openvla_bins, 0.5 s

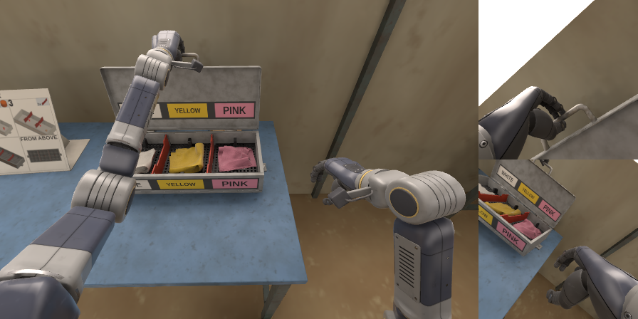R 209 74 537, -11 55 83, -17 -83 53, 46, tips 15 16 124, 24 77 125, 6 78 125, -10 40 66, -22 39 60. L -197 -347 704, -1 -13 99, 1 99 13, 6, tips 15 -36 124, 25 -56 126, 6 -57 125, -10 -41 61, -21 -40 55. Base. Head 0 45. Camera 616, 0 -70 -71

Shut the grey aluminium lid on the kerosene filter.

128 128 128 128 128 128 123 128 128 128 128 128 128 128 128 128 128 128 128 128 128 128 128 131 123 126 128 128 0 128 128 128 128 128 128 128 128 128 128 127 127 128 127 126 128 128 128 128 128
